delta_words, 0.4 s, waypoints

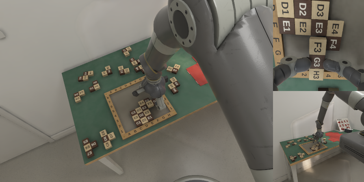R 4 733 423, -1 100 0, -42 0 91, 21, tips 0 -26 159, 30 100 175, 0 19 161, -30 95 176. Base. Camera 775, -10 83 55, 99 12 0

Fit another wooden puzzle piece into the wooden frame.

R left 1 down 10 tipaway 0 close 15t500508497i500500500m500488494r500500500
